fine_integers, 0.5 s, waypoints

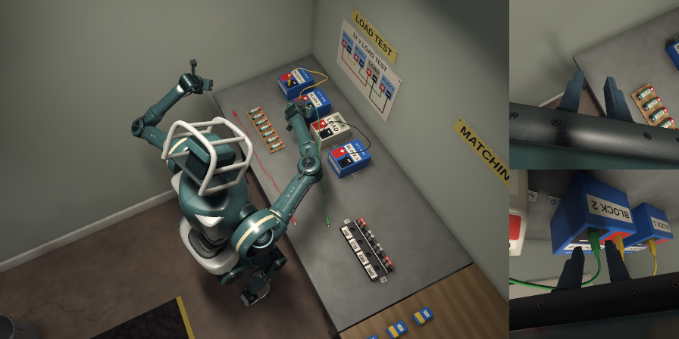R 634 182 122, 64 36 -68, -49 87 0, 30. L 346 530 222, 55 39 -74, 58 -81 0, 30. Base. Camera -141 -594 1471, 25 43 -87, 77 -63 -9
63402,18218,12227,-5890,22631,2574,2952,34564,53048,22172,-26165,-8396,-10072,2953,0,0,0

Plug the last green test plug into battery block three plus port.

57957,10561,18906,1363,24262,6069,2952,34548,53027,22180,-26161,-8396,-10071,2953,-1,-5,0
